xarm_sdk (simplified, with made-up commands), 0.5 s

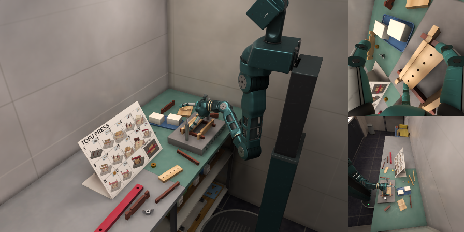R 433 -145 104, 65 -4 -76, -75 6 -65, 148, tips 0 -89 150, 68 39 152, -71 41 152. Base. Camera -165 1155 1001, 41 -75 -53, -88 -48 -1
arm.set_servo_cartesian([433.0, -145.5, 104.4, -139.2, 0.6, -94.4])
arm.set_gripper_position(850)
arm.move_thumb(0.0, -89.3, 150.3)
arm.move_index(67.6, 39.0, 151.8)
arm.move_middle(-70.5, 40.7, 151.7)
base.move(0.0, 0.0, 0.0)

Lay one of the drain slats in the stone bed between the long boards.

arm.set_servo_cartesian([434.5, -145.6, 103.7, -139.1, 0.7, -94.4])
arm.move_thumb(0.0, -89.4, 150.3)
arm.move_index(76.5, 44.1, 150.6)
arm.move_middle(-82.5, 47.6, 146.4)
base.move(0.1, 0.0, 0.0)
